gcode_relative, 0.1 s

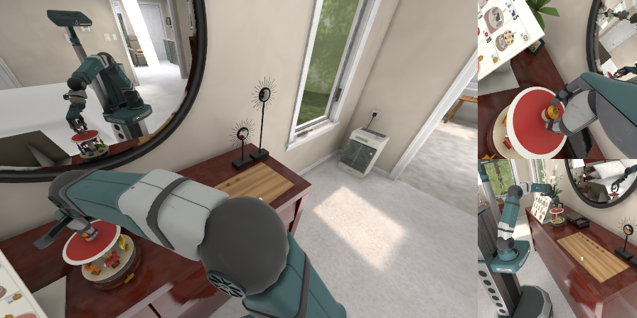R 295 604 213, 0 0 -100, 39 92 0, 16, tips 10 25 125, 20 68 126, 6 45 69. Base. Camera 27 174 675, 80 0 -60, 0 -100 0

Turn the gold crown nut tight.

G91 G1 X0.0 Y0.0 Z0.0 A0.0 B0.0 C0.0 S5.2
M100 (thumb) -1.3 2.8 -0.9
M100 (index) 0.3 -2.2 -0.8
